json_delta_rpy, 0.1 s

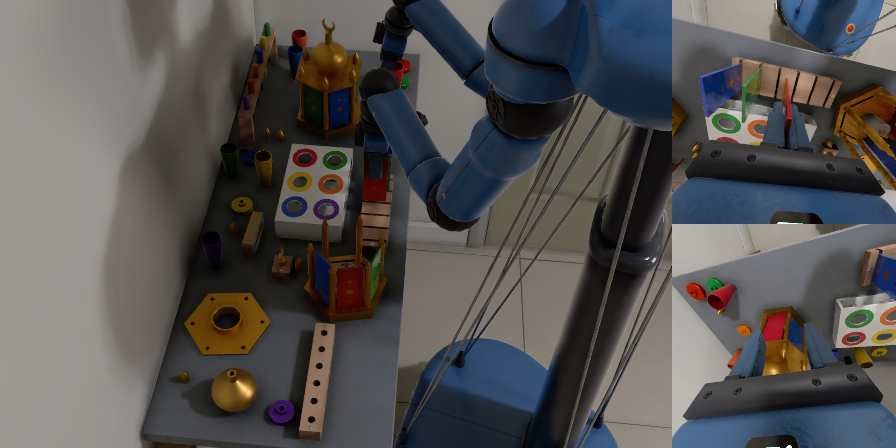R 467 -379 213, 22 -9 -97, -21 97 -14, 54. L 397 -116 143, 0 -1 -100, -27 96 -1, 8. Base. Camera -1 1154 1404, 24 -63 -73, -93 -36 0

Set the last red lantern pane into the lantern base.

{"left": {"position": {"x": 1.1, "y": 21.7, "z": 3.4}, "rotation": {"roll": 0.2, "pitch": 0.6, "yaw": 1.7}, "grip": 0.00}}
